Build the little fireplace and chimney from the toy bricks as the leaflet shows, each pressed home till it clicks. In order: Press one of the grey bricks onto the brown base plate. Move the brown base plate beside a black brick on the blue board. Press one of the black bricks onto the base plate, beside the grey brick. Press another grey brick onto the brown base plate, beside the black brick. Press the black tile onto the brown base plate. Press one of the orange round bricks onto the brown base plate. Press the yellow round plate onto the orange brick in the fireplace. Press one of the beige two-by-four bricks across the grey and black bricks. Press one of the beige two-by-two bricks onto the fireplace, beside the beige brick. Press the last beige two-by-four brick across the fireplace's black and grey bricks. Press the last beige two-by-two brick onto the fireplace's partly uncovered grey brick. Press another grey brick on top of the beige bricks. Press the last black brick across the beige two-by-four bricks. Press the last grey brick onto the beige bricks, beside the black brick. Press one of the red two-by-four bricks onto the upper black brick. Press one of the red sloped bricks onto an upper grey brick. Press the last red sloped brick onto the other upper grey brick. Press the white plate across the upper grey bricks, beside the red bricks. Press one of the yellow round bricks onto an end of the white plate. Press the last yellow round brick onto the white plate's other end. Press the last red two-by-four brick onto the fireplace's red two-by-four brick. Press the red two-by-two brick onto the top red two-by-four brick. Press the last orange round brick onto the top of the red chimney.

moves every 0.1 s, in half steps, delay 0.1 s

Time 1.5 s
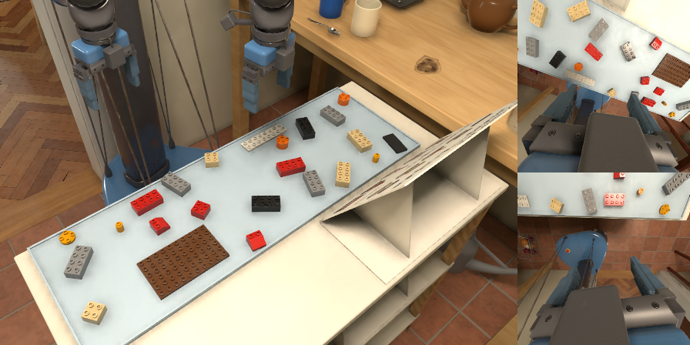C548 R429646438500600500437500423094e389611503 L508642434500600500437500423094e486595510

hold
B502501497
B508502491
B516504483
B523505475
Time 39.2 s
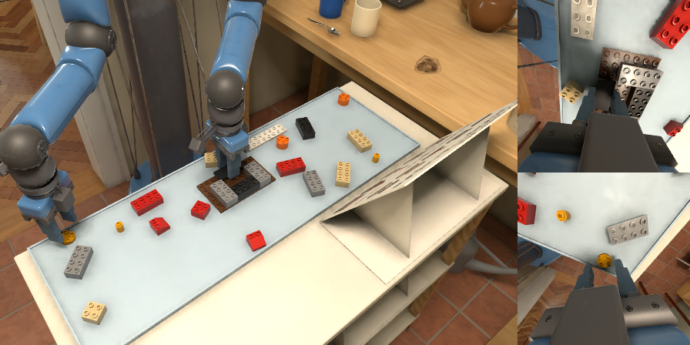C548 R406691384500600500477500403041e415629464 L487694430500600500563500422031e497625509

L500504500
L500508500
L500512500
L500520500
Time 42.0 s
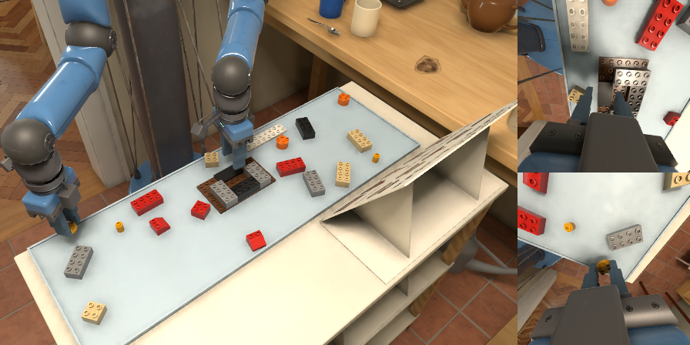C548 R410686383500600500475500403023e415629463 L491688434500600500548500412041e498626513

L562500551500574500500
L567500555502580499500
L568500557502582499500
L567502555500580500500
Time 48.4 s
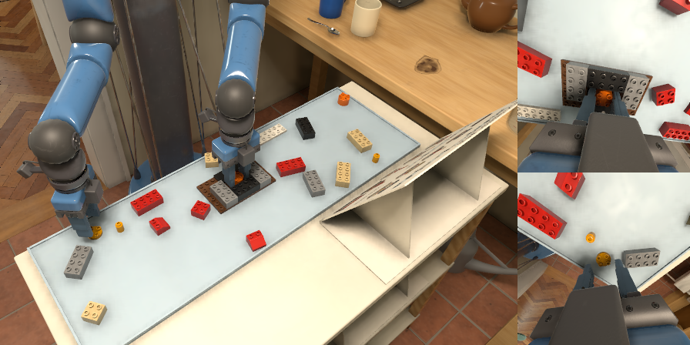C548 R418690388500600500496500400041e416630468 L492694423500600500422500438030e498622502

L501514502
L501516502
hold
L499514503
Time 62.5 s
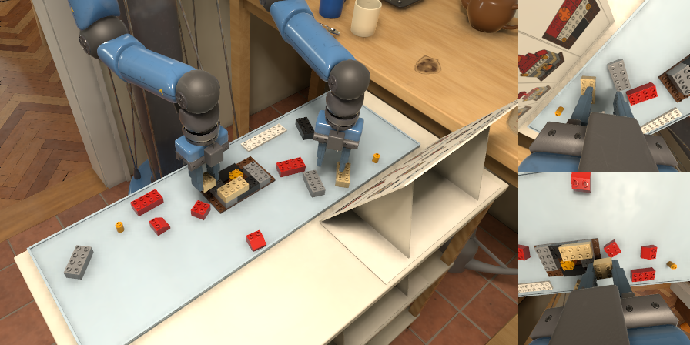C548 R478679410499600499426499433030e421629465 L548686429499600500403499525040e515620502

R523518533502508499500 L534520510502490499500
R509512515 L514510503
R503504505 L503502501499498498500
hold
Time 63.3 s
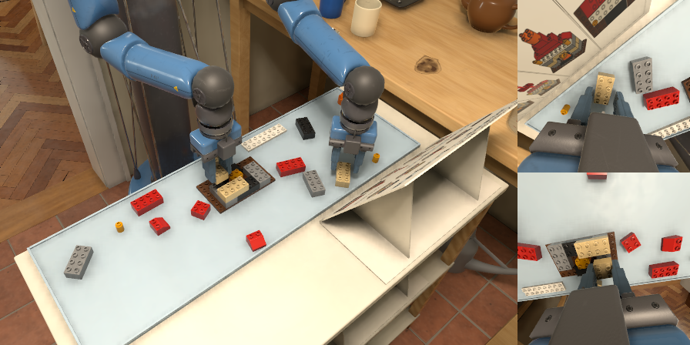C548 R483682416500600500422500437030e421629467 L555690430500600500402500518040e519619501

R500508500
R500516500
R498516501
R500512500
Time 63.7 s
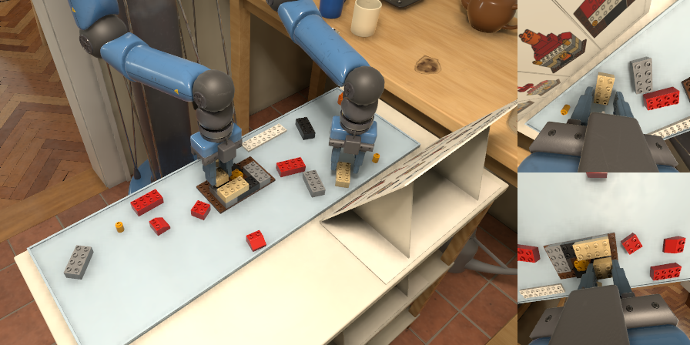C548 R483685416500600500422500437030e421629467 L555690430500600500402500518040e519619501

R500514500
R500514500
R499512498
R501508497
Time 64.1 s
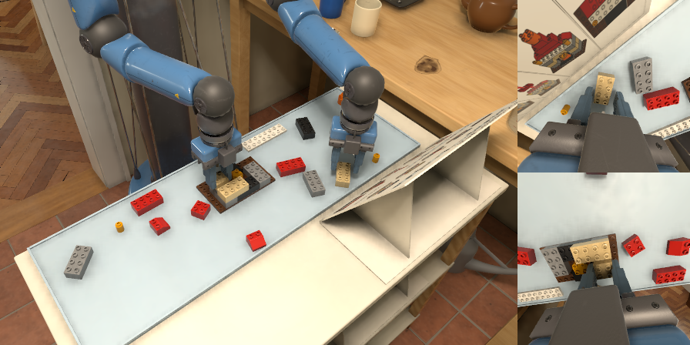C548 R483688416500600500422500437030e421629467 L555690430500600500402500518040e519619501

R500506500
R501506502
R500508500
R500512500
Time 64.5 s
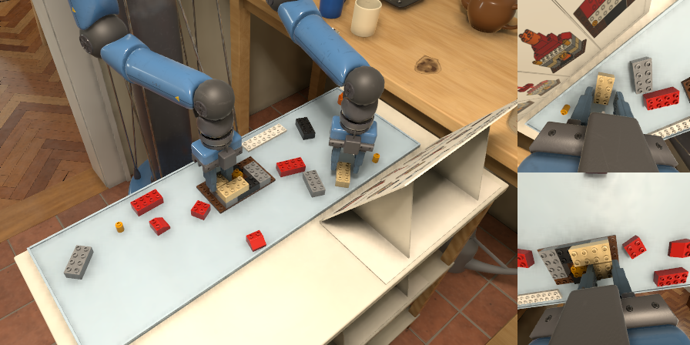C548 R483689416500600500422500437030e421629467 L555690430500600500402500518040e519619501

R500516500
R500518500
hold
hold
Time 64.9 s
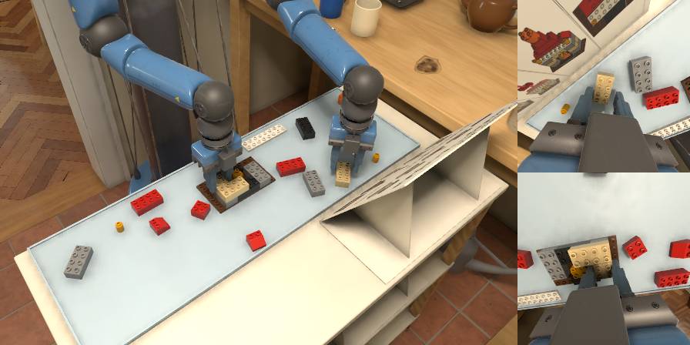C548 R483690416500600500422500437030e421629467 L554690431500600500402500518040e519619501

L501512497
L501522497
L501526497
R500514500 L502524499
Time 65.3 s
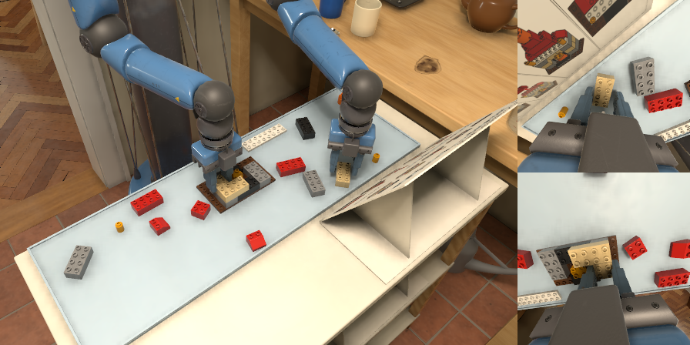C548 R483690416500600500422500437030e421629467 L554693431500600500402500518040e519619501

R498508501 L502518499
R499500503500500500510 L502508496500500500460
R499500503500500500508 L501502497
hold
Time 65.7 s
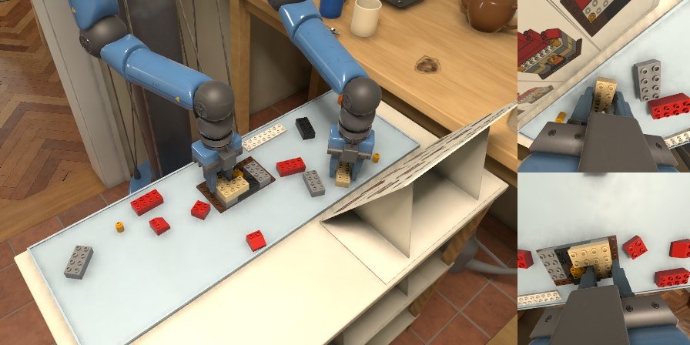C548 R483690416500600500422500437030e421629467 L555697430500600500402500518040e520619500

hold
hold
hold
R500496500
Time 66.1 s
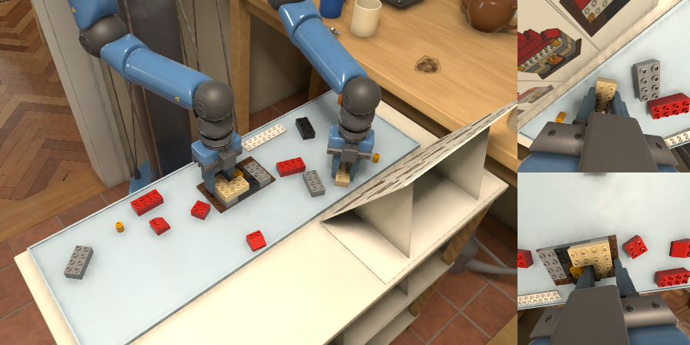C548 R483690416500600500422500437038e421629467 L555696430500600500402500518030e520619500

R500488500 L500494500
R500478500 L497484499
R500470500 L485468498500506500500
R497470499 L466454495500514500500
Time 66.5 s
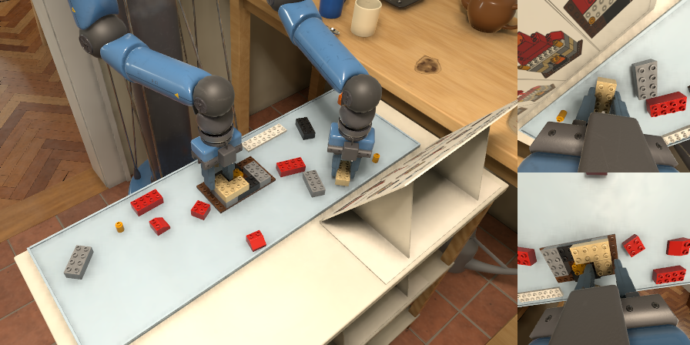C548 R483687416500600500422500437038e421629467 L554694430500600500402500518030e519619500

R489480493500504500500 L440448490500524500500
R476494484500508500503 L419446486501532502500
R455500469500514500500 L401458484501540502500
R437500454500522500500 L389472479500544500500
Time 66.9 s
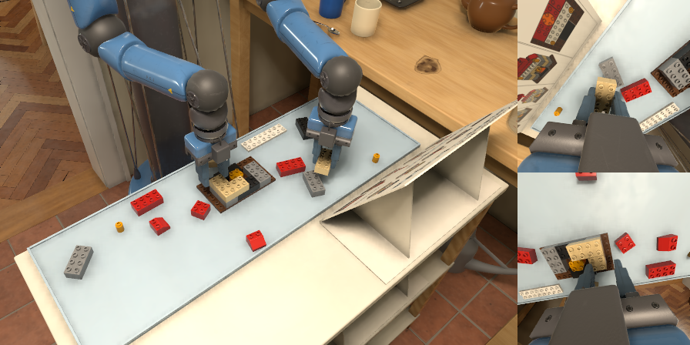C548 R479683414500600500420500441038e420629467 L539682428500600500408500538030e514621503

R418500440500528500500 L384486480500546500500
R406500431500534500500 L388494482501546502500
R399500428500536500500 L401502484501540502500
R398500426499536503500 L421508485500532500500
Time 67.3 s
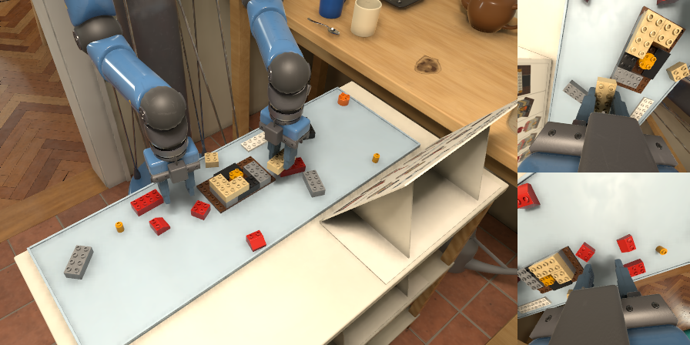C548 R460683400501600500408501461041e418630468 L514680424500600500426500568030e505623504

R400500425499534503500 L444512490500522500500
R400500425498534501500 L468512494499512503500
R397502425498536501500 L486508497499506503500
R401506427499536503500
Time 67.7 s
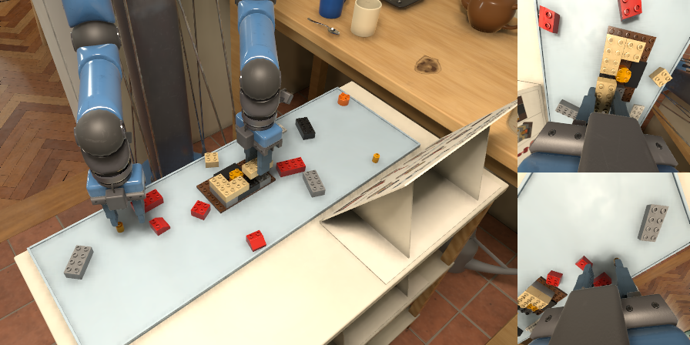C548 R437683384501600500401501487041e418629463 L503682422500600500437500578030e501622502

R414518436499530503500
R427530446499524503500
R449528463498518501500
R470520478498510501500
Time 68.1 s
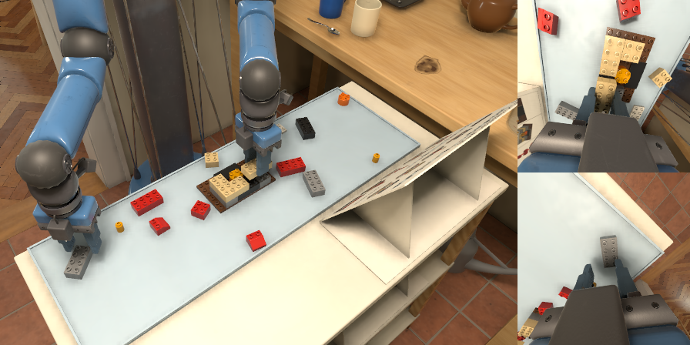C548 R418688371500600501400500508041e417628452 L503682422500600500437500578030e501622502

R487510490
R498502497498502501500
hold
R500500500
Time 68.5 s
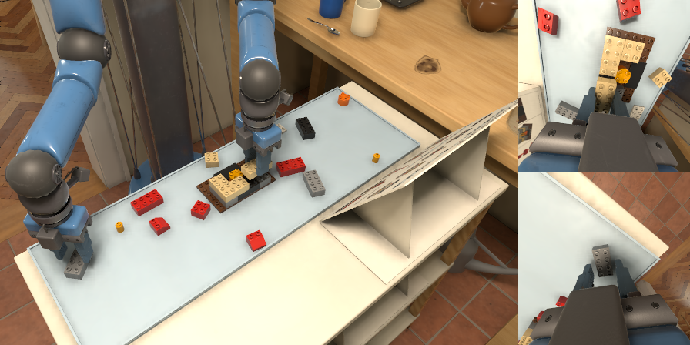C548 R416690369500600500401500512041e416627449 L503682422500600500437500578030e501622502

hold
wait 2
L500508500
L501516502500502500500
L501516502
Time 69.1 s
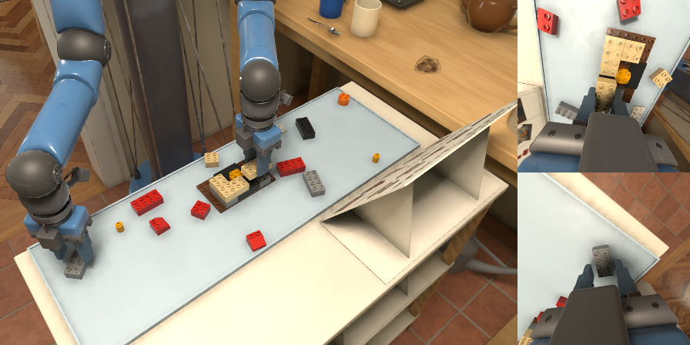C548 R416690369500600500401500512041e416627449 L503683422500600500437500578030e501622502

L498514501
L497514499
L499514498
L500512500
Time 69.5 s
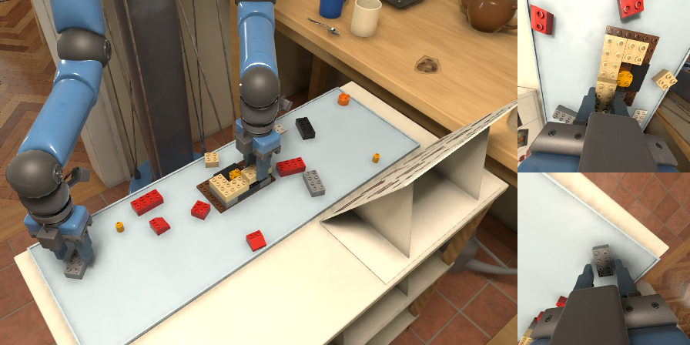C548 R416690369500600500401500512041e416627449 L503687422500600500438500578030e501622502

L500508500
L498508501
L498506501
L498508501
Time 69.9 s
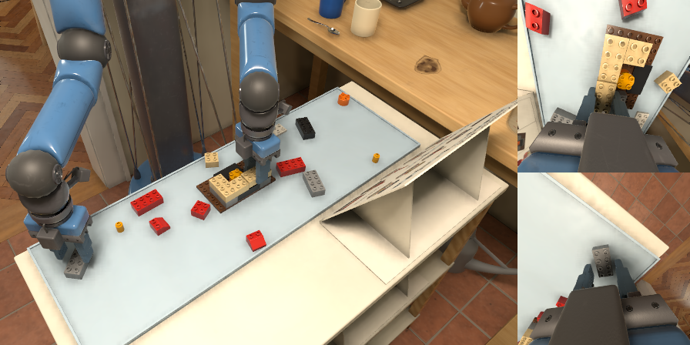C548 R416690369500600500401500512041e416627449 L503689422500600500438500578030e501622502

L498514501
L499524503
L499532503
L499534503
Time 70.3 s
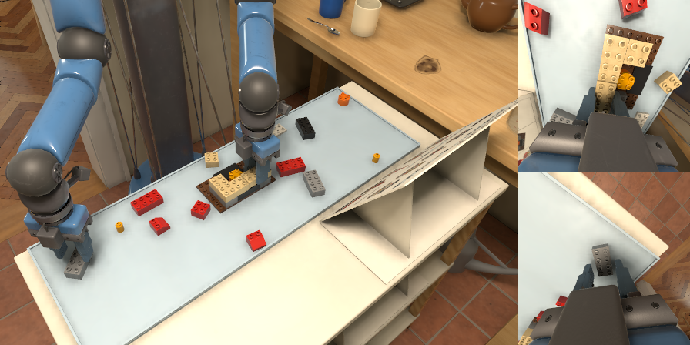C548 R416690370500600499401500512041e416627449 L503689422500600500438500578030e501621501

hold
hold
L499524503
L499514503
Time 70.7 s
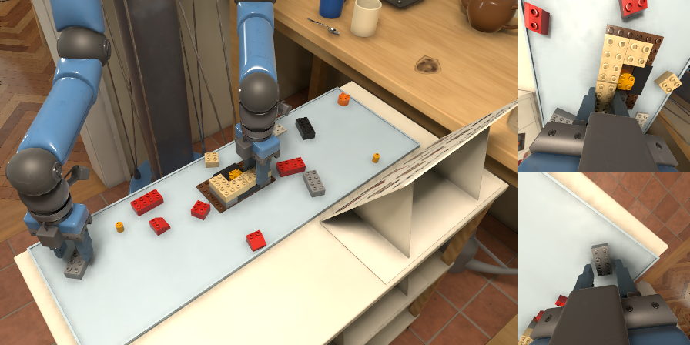C548 R416690370500600499401500512041e416627449 L503689422500600500438500578030e501621501

L499506503
L499500503
L498496501
L498492501
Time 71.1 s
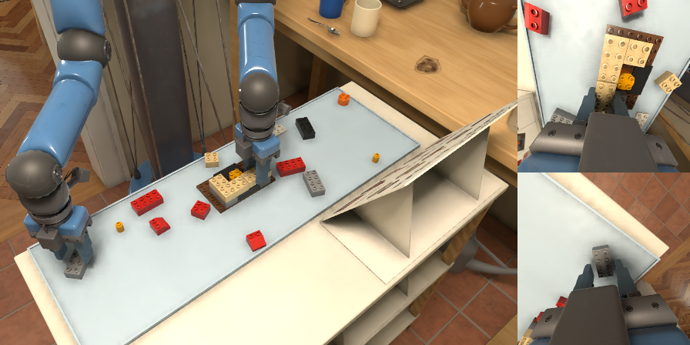C548 R416690369500600500401500512041e416627449 L503689422500600500438500578030e501622502

hold
hold
hold
hold
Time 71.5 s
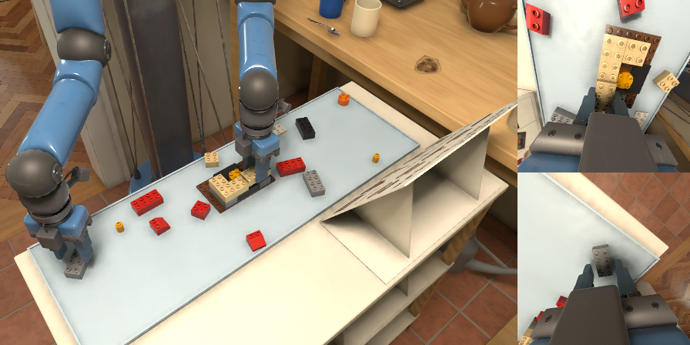C548 R416690369500600500401500512041e416627449 L503688422500600500438500578030e501622502

hold
hold
hold
L500502500
L502504499
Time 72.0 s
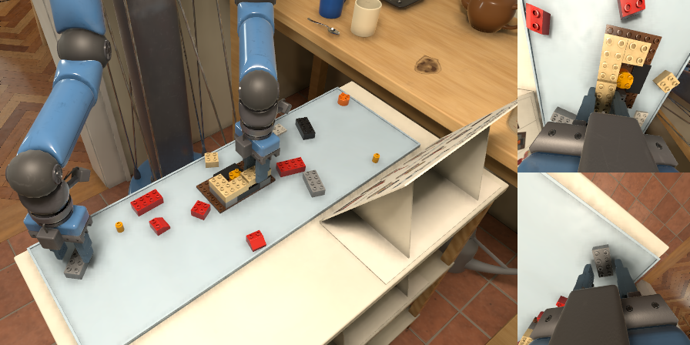C548 R416690369500600500401500512041e416627449 L503688422500600500438500578030e501622502

L500506500
L498506501
L498508501
L500512500
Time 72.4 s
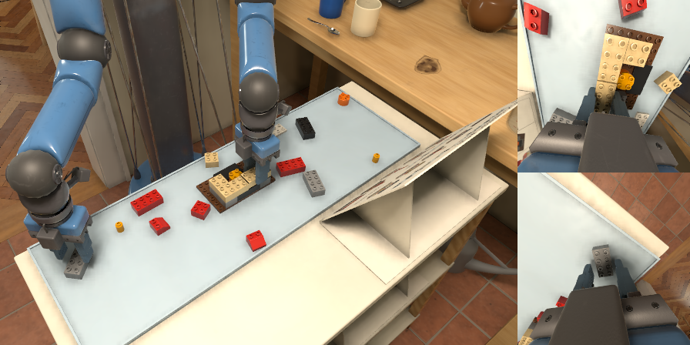C548 R416690369500600500401500512041e416627449 L503689422500600500438500578030e501622502

L500522500
L500530500
L500528500
hold
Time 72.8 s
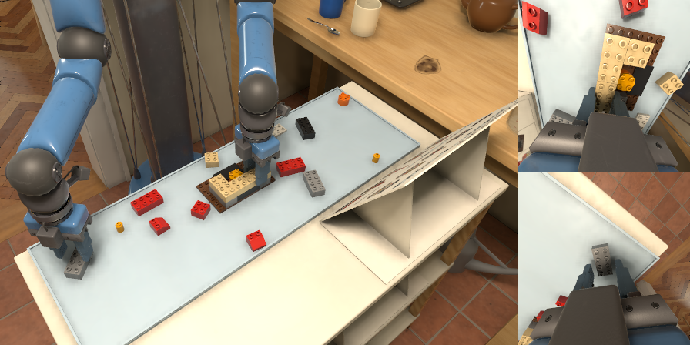C548 R416690370500600499401500512041e416627449 L503690422500600500438500578030e501621501

hold
R502512496
R502522496
R502528496
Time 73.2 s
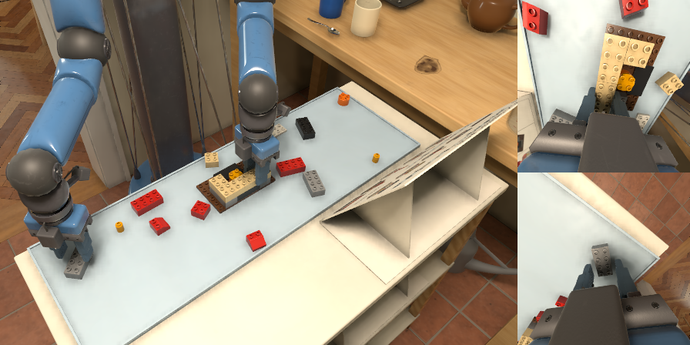C548 R416691370500600499401500512041e416627449 L503690422500600500438500578030e501621501

R501526494 L500524500
R501518494 L499512503
R502510496500500500460 L499502503500500500510
L499500503
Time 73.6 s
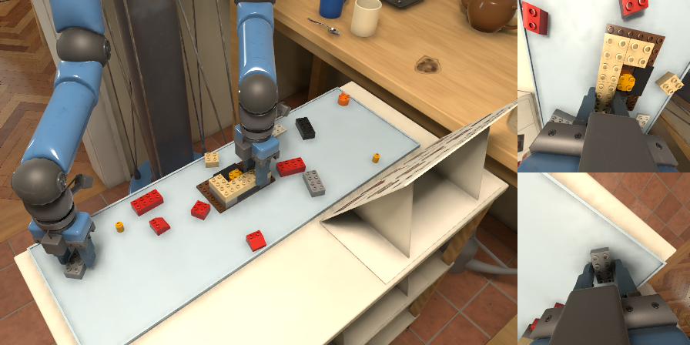C548 R416696370500600500401500512041e416627449 L503690422500600500438500578030e501622501

R500498500
hold
hold
L500498500
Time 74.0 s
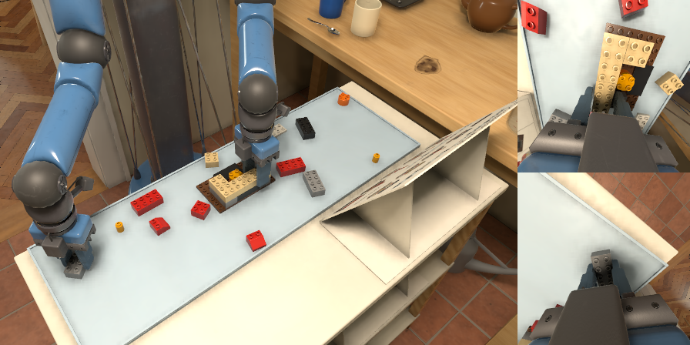C548 R416696369500600499401500512030e416627449 L503690422500600500438500578040e501622502

R500500500 L499496498
R500494500 L499488498
R500482500 L500478500
R498464501 L499470503
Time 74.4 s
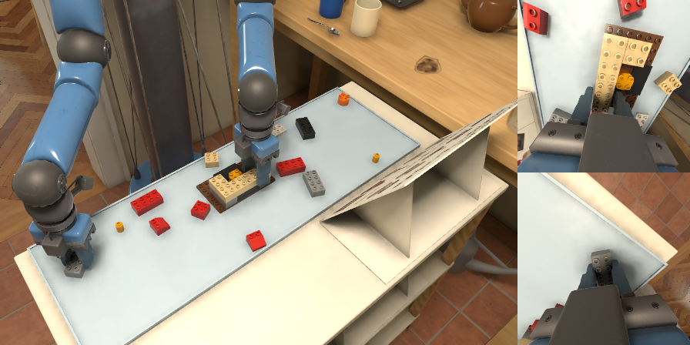C548 R416696369500600500401500512030e416627449 L503689422500600500438500578040e501622502

R499452503 L496470505500496500500
R501446502503502501500 L486480511500484500500
R500448500 L472494520500468500500
R499462498500500500500 L457500529501450502500
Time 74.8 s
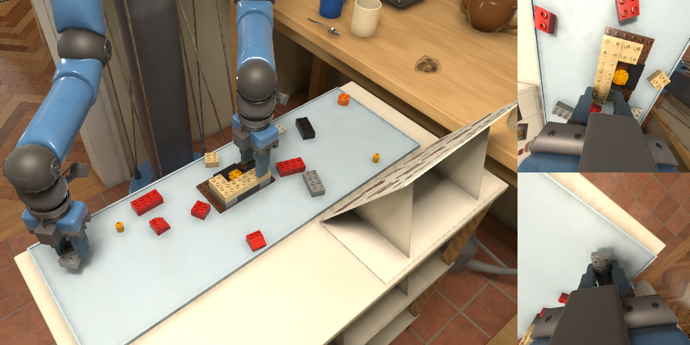C548 R416686369500600500401500513030e416627450 L501683424500600499434500575040e501623504

R500478500 L441502538501436502500
R501490502 L431502545500424500500
L429506546500420500500
L436520542501428502500
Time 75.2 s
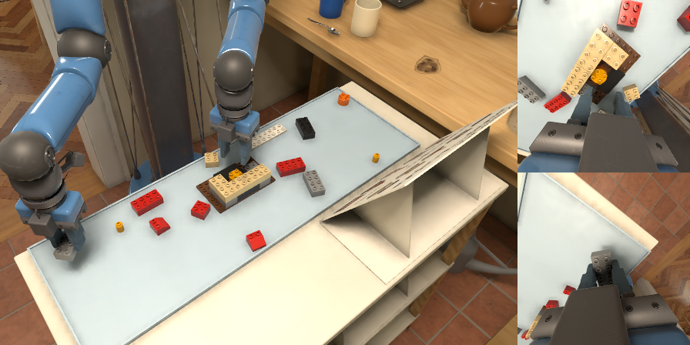C548 R416680369500600500401500513030e416627449 L491683430500600500410500543040e497626512

L448532534501442502500
L465530524500460500500
L478522514500476500500
L491512508501488502500
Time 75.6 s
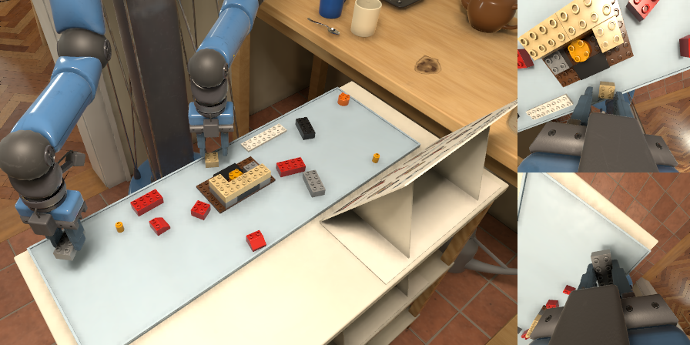C548 R416680369500600500401500513030e416627449 L478689440500600500400500492040e495627518

hold
hold
hold
hold
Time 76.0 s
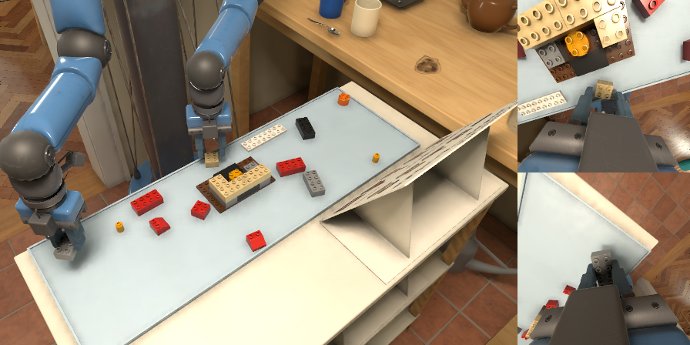C548 R416680369500600500401500513030e416627449 L477690441500600500401500486040e495627518

L500510500
L500522500500498500500
L500524500
L500522500
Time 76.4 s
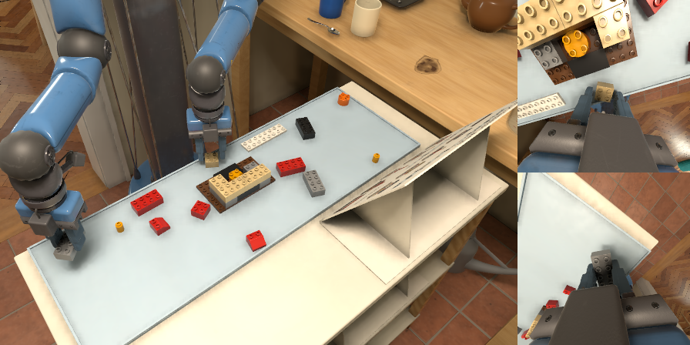C548 R416680369500600500401500513030e416627449 L477693441500600500401500486040e495627518

L500516500
L500508500500500500460
hold
hold
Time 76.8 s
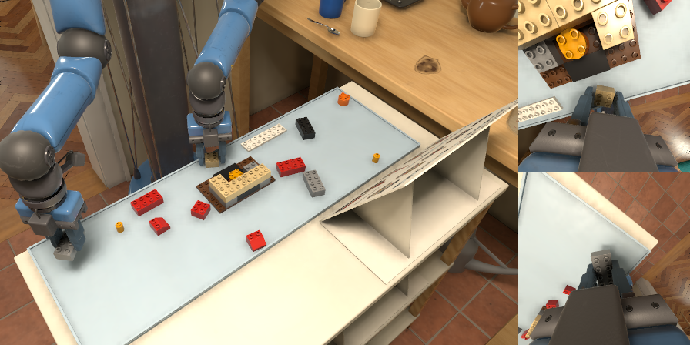C548 R416680369500600500401500513030e416627449 L477697440500600501401500485040e495627517

hold
hold
hold
hold
L500492500
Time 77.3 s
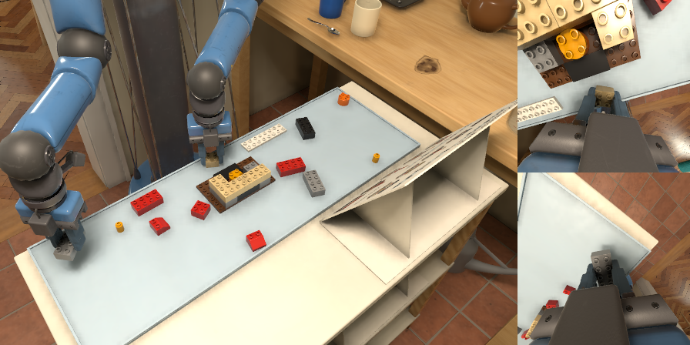C548 R416680369500600500401500513030e416627449 L477696440500600500401500485030e495627517

L503480501
L516464495500492500500
L533452489500480500500
L556448480500464500500
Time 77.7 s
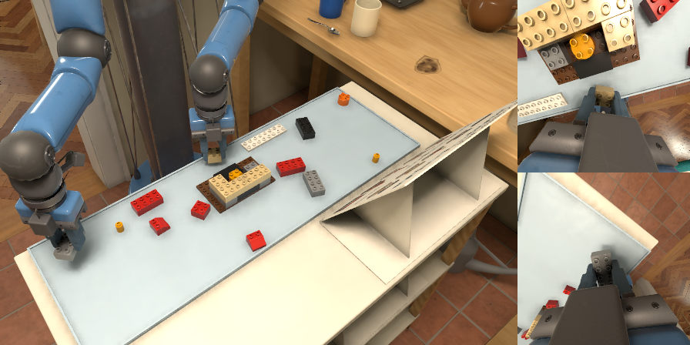C548 R416680369500600500401500513030e416627449 L479691440500600500402500481030e496627518

L575452473500454500500
L580466470500452500500
L574482471501454497500
L554498481501466497500
